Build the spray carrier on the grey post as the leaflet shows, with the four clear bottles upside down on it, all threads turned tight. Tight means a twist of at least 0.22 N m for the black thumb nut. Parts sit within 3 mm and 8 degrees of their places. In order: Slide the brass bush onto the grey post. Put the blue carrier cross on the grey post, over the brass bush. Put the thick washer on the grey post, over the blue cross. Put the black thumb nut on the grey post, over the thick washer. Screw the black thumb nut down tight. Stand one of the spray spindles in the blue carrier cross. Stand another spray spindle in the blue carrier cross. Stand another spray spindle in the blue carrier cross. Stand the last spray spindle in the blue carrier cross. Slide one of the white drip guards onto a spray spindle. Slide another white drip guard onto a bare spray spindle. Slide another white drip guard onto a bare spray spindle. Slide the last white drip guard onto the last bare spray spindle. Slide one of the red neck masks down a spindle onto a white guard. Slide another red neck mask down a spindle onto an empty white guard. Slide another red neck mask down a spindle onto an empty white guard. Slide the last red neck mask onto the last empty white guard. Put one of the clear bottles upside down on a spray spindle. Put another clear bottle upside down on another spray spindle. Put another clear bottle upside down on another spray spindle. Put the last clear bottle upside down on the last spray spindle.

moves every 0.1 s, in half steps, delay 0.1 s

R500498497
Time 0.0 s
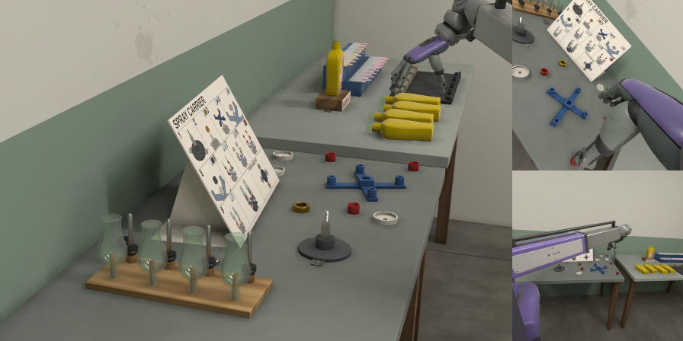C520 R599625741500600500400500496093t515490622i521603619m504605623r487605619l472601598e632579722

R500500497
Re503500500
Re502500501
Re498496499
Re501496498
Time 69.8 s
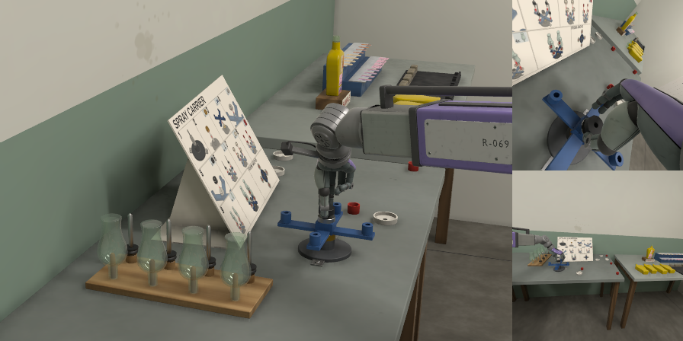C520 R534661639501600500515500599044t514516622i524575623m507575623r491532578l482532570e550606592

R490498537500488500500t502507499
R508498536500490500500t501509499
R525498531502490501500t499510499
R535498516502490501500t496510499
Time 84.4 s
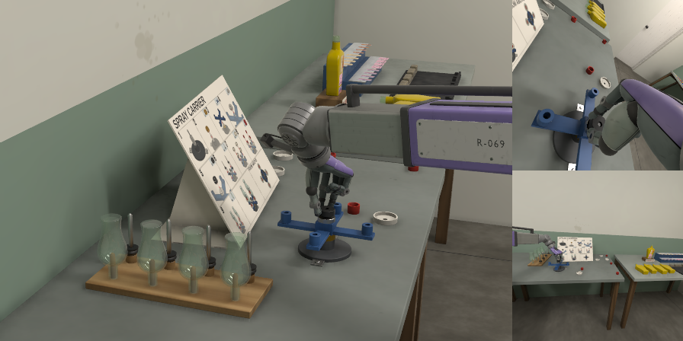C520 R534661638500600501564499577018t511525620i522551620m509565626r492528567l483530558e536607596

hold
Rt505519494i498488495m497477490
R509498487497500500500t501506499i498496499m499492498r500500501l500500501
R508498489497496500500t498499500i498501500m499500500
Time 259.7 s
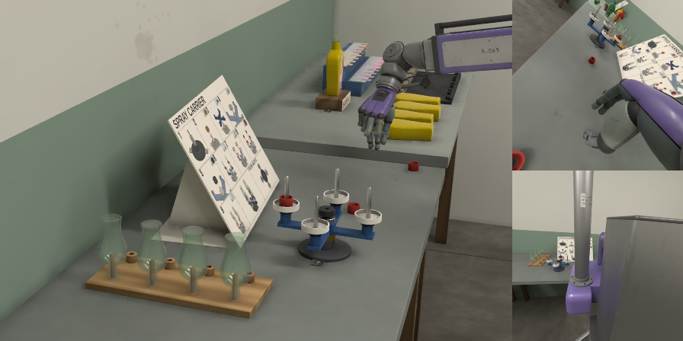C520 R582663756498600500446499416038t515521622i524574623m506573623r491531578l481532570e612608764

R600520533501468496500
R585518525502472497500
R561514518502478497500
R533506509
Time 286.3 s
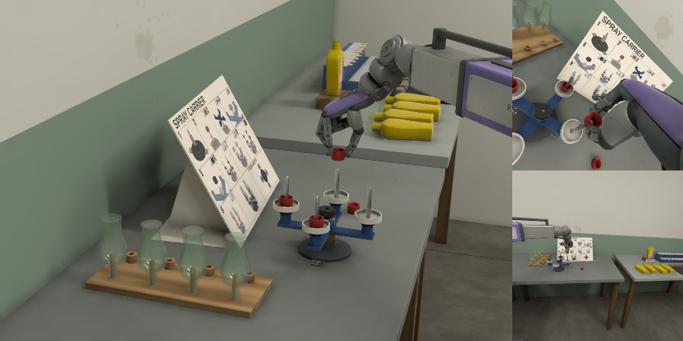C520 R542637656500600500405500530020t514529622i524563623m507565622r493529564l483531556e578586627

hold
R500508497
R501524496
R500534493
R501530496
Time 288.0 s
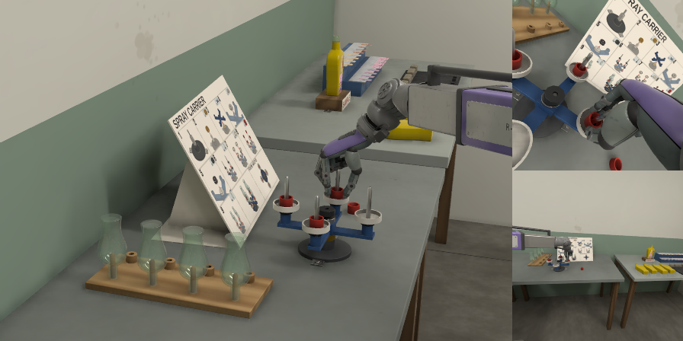C520 R542658655500600500405500530023t514527623i524564623m506566622r492529564l482531556e578604627

Rt500495500i500506500m500506500r501500500l501500501
Rt501491500i500512499m500511500r499501506l500500506
R501492498t501490500i499512498m500512500l500500509
R501482498t501489500m500512501l500501510
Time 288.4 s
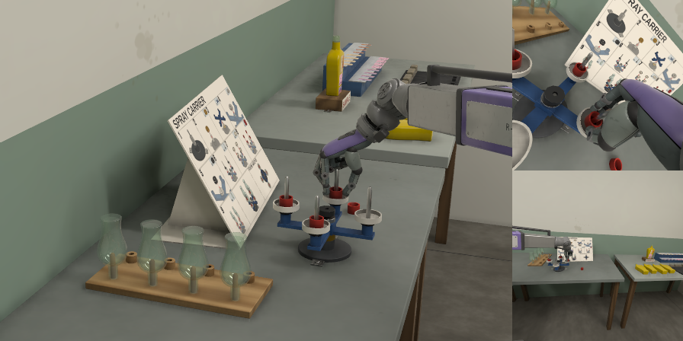C520 R542658655500600500405500530027t514527621i524569624m506569622r493529566l483531558e578604627

R501466498t500497500i500501500m500504501r500500506l500501505
R500450500t500502500i500497501m500497501r500500505l500502504
R500432500m500494500r500501504l500501502
R502422504t500503500r499501503l500501502
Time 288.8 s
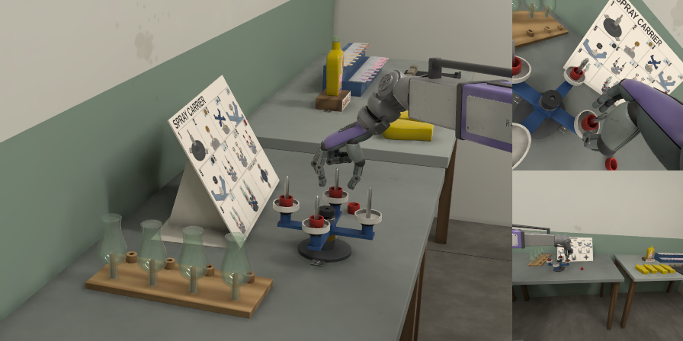C520 R542653655500600500405500530044t515518622i524576623m506578623r492530574l482532566e579599627

R514448528l500500504
R528488560
R537532582500498500500
R538554587
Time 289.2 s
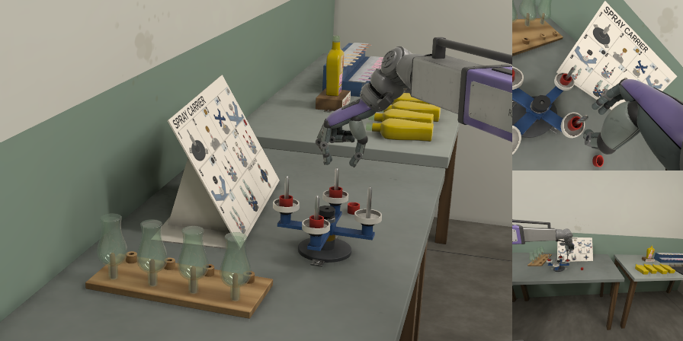C520 R545643660500600500405500530038t515521622i523574623m506574623r491531578l482532570e580591632

R537564584
R537564582
R534564575
R532562568
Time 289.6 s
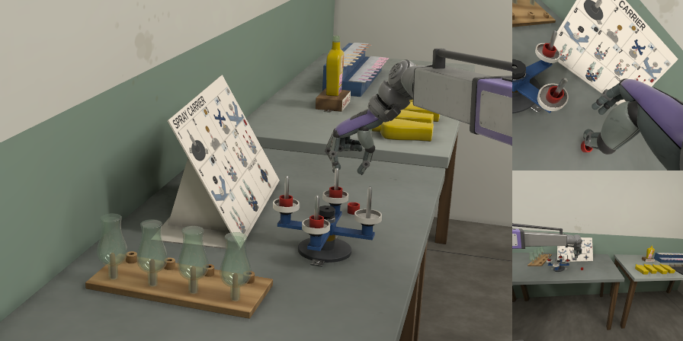C520 R551654677500600499404500529038t515521622i523574623m506574623r491531578l482532570e585601648

R523558549
R516552532
R509536514503502500500
R504516505
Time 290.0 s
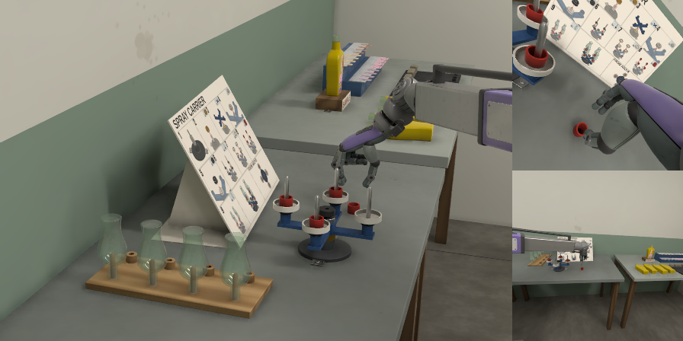C520 R556666688500600499404500529038t515521622i523574623m506574623r491531578l482532570e589612659

hold
hold
hold
R500520497
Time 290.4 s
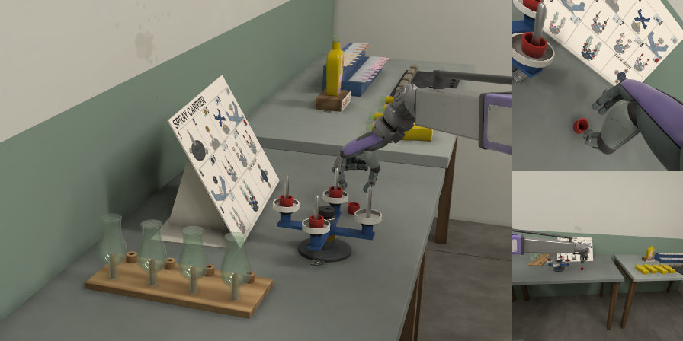C520 R557668689500600500405500530038t515521622i523574623m506574623r491531578l482532570e589614659

R500542497
R500552497
R501544498i500499500m500499500
R501530498t500504500i500496500m500496500
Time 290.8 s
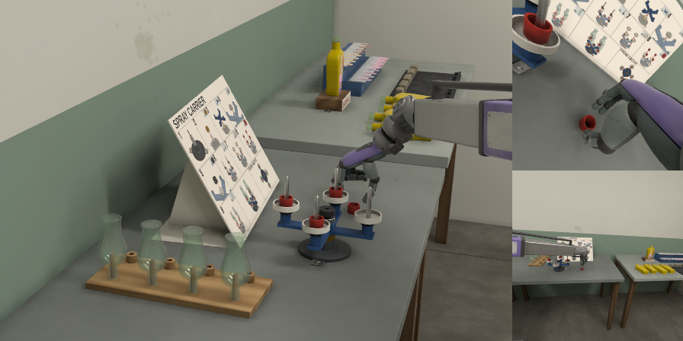C520 R556676689500600500405500530038t515521622i523574623m506574623r491531578l482532570e589619659

R501518498
R498506499t500504500i500496500m500496500
Rt500504500i500496500m500496500
Rt500504500i500496500m500496500
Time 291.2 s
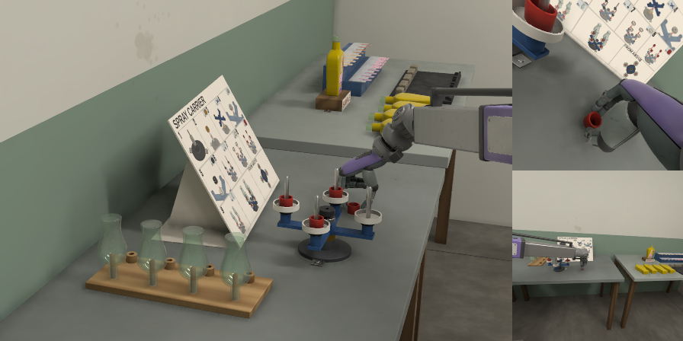C520 R556680689500600500405500530030t515525622i523570623m506569623r491531578l482532570e589623660

R501498498t500504500i500495500m500496500
Rt500504500i500495500m500496500
Rt500499500i500495500m500501500
Rt500504499i500499500m500499500
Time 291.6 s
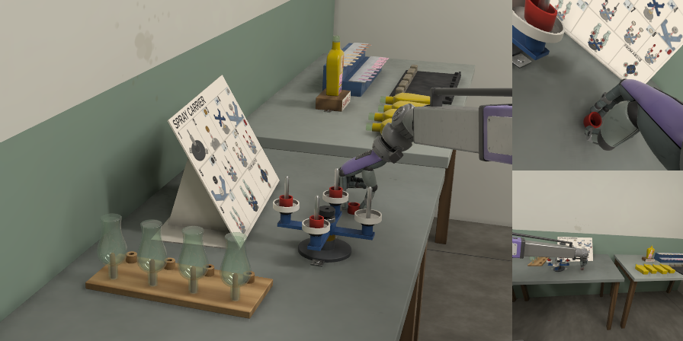C520 R557680689500600501405500530023t515527622i524565623m506566623r491531578l482532570e589623660

Rt501510497i500497499m500496498r500499497l501500498
Rt501515496i499496499m500493498r501499496l502499496
Rt501511497m500495498
Rt501511497i499494499m500494498r500499496l502499496
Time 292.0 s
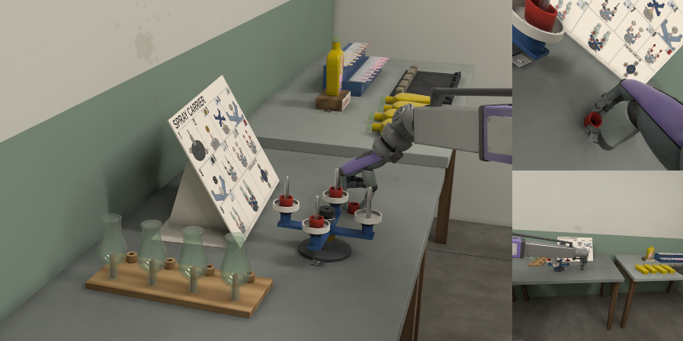C520 R557680689500600500405500530021t515529622i524565623m506566623r492530576l483531567e589623660

Rr500499496l501499496
Rr500499496l501499496
R500492497t501512497i499493499m500493498r500499496l501499496
R500482497r500499496l501500496
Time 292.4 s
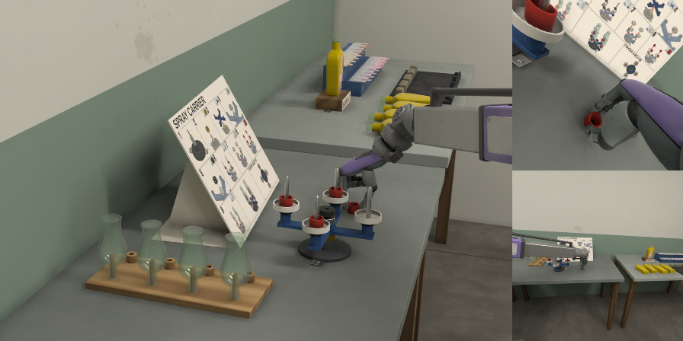C520 R557680689500600500405500530021t515529622i524565623m506566623r492529572l484530562e589623660

R499468494500498500500t501512496r500499496
R499452487t502513496r500499496l500500498
R500438470500498500500r500499496l500500498
R499426450500496500500t502514496r500500496
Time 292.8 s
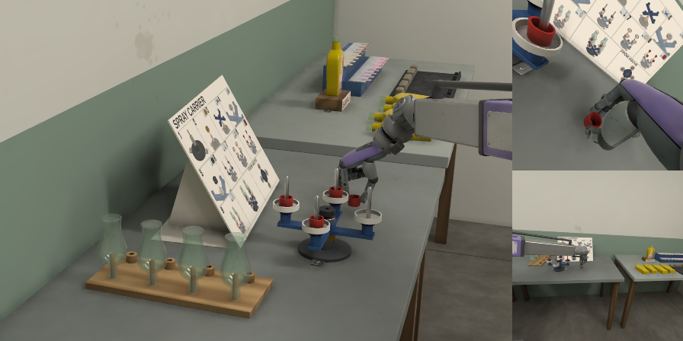C520 R556673687500600501404500529021t515529622i524564623m506565623r492528568l484530559e589619659

R499422430500494500500t502514495l500501499
R498424414500492500500t502515495m500493497
R497428403500492500500t502516495i499494498r500501497
R496434398497492500500
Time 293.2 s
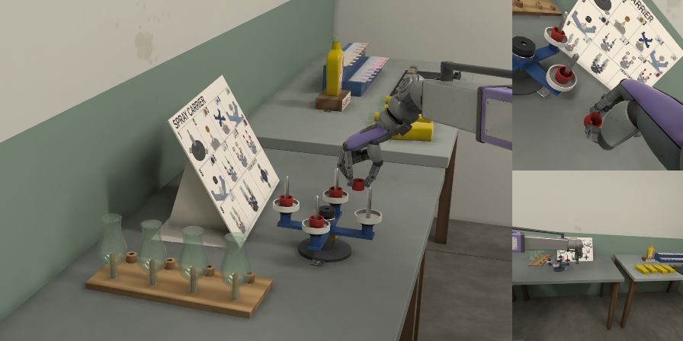C520 R556657671500600501403500525020t516529622i524564623m506565623r492528565l483531557e590604643

R497436396497492500500t501515495i499493498
R497438396498490499500
R497436396500490500500
R497438396500490500500
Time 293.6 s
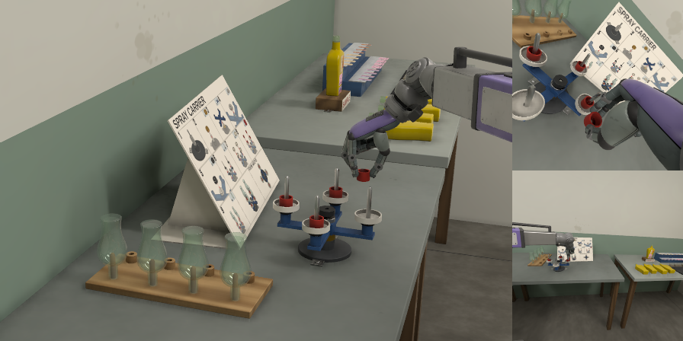C520 R556647654500600501402500520020t516530622i524564623m507565623r492529565l483531556e590596630

R499442400499492502500
R499448407497492500500
R497466423497494500500
R497490440498494499500
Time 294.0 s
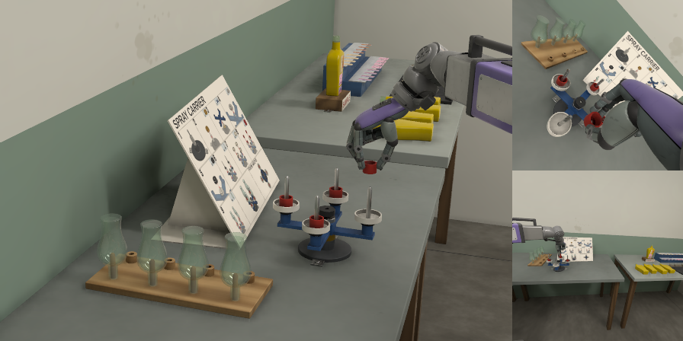C520 R556636635500600501401500515020t516530622i524564623m507565623r492529565l483531556e591586612

R498508462
R500508480t501510497i499495499m499494498
hold
hold
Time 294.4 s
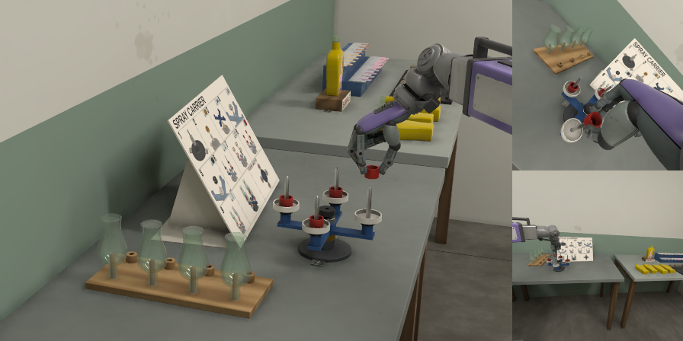C520 R556636629500600500401500513021t516529622i524564623m506565623r492529565l483531556e591586605

hold
R500518500
R498534499
R498538499
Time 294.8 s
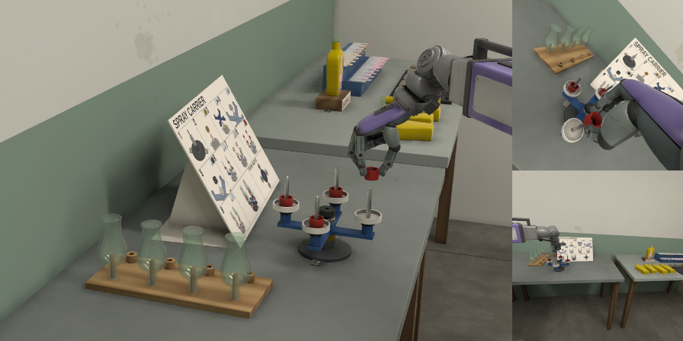C520 R556638629500600500401500513021t516529622i524564623m506565623r492529565l483531556e591587605

R500528497
R501528498
R501536498
R500548500
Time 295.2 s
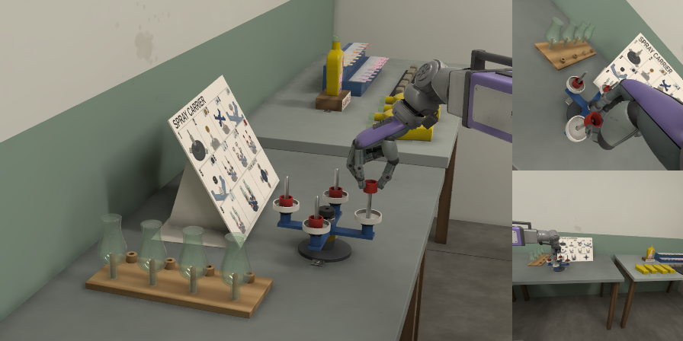C520 R556645628500600500401500513021t516529622i524564623m506565623r492529565l483531556e591592605

R500554500
R500552500
R501544498t500507498i499496499m500496499
R498530499t500503500i500499500m500499500r500500499
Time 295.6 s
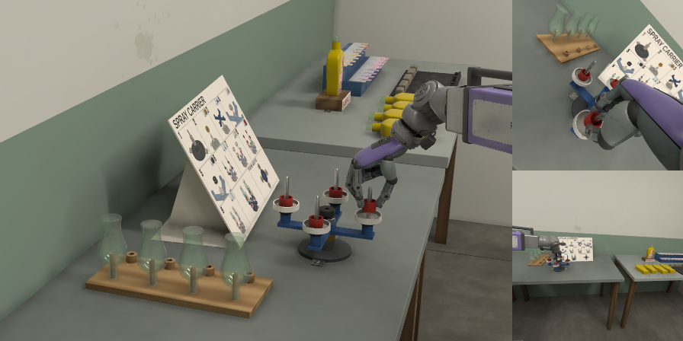C520 R556655629500600500401500513021t516529622i524564623m506565623r492529565l483531556e591600605

R500516497t500499500i500501500m500501500r500500501l501500500
Rr499500500l499500500
R501500498t500499500i500501500m500501500r500500499l499500500
R500500500i500501500m500501500r500500499l500500501
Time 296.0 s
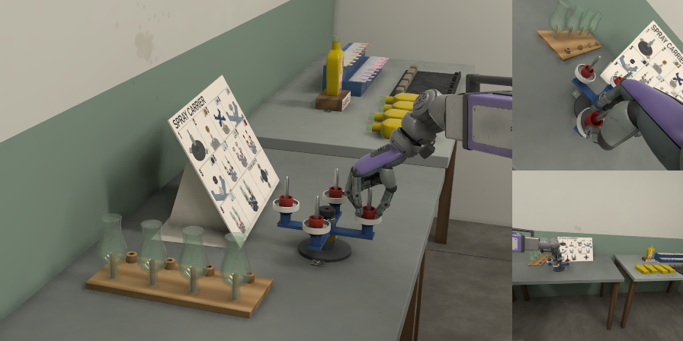C520 R556658628500600500401500513023t516528622i524566623m506567623r492529565l483531556e591603605

Rt500497500i500503500m500504500l501500500
Rt500492500i500507500m500508500r500500503l501500504
Rt500491500m500510500r500499505l500500504
Rt500490500i500505500m501510500r499502509l499500510
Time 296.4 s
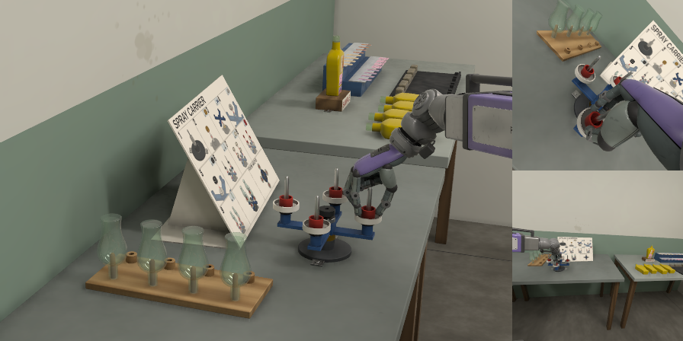C520 R556658628500600500401500513028t515527621i524570623m506569622r492529566l483531558e591603605

Rt500491500m501509501r499502507l499500505
Rt500497500m501501501r499501504l500501508
Rt500502500m500497500r500501503l500501506
R500498500m500496500r500501503l500501506
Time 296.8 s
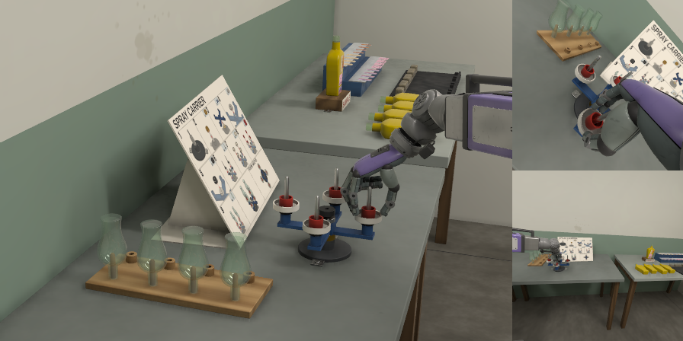C520 R556658628500600500401500513042t515518622i524573623m507577623r491530574l482531566e591604605

R500488500t500503500l500501502
R500476500r500501501l500501502
R501460498r500500501
R501444498
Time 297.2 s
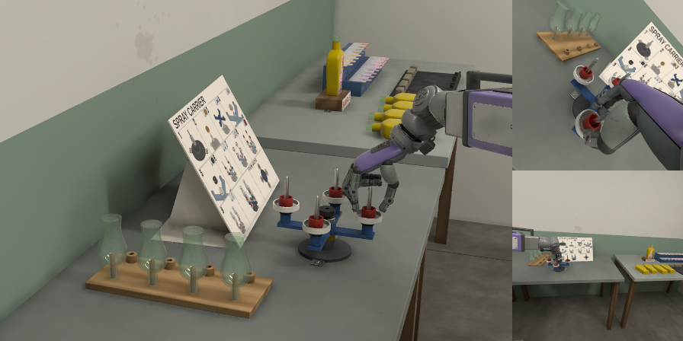C520 R556655629500600500401500513038t515521622i524573623m506574623r491531578l482532569e591602605

R498424496
R490416490500498500500t500498500i500503500m500502500
R461432469500490500500t500494500i500506500m500506500
R432458448499484502500i500506500
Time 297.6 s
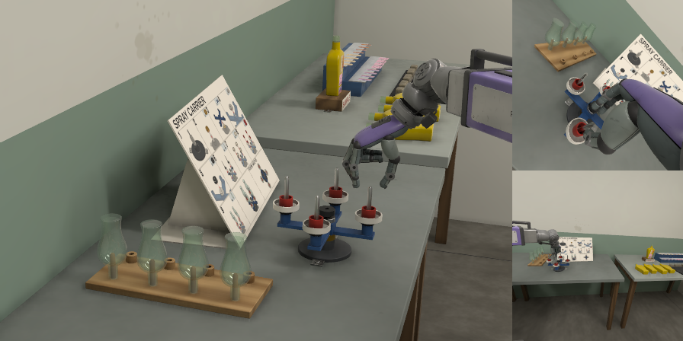C520 R553640626500600501401500511041t515520622i524576623m506576623r492531579l482532570e589589603

R414482432499480502500
R409498428499480502500
R407504427500478500500
R406506426500478500500
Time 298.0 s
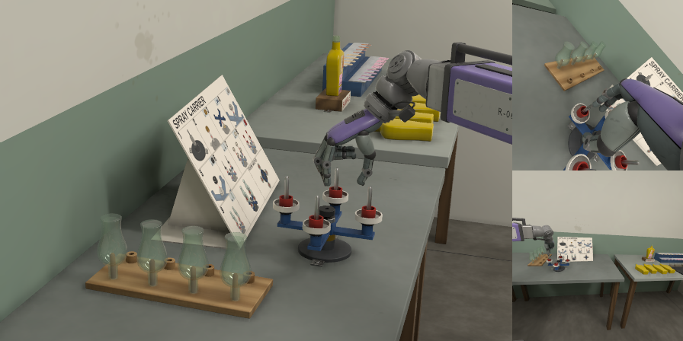C520 R539638615500600500400500499049t515516622i524580623m506580623r492531579l482532570e579587597

R408504425499478502500
R408506425499480502500
R407506427499480502500
R407506427499478502500
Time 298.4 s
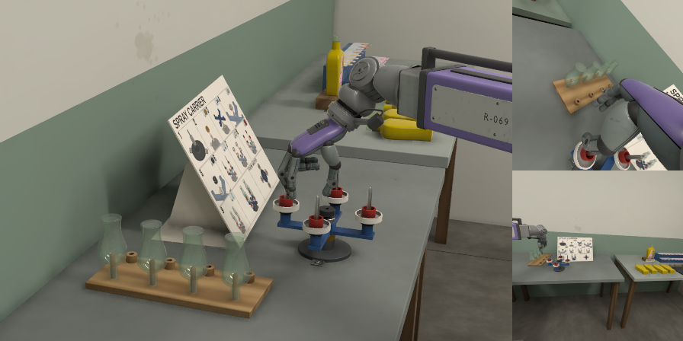C520 R521639600501600500401501485049t515516622i524580623m506580623r492531579l482532570e565588589

R407504427499478502500
R409504428499478502500
R412504431499480502500
R422504438499482502500
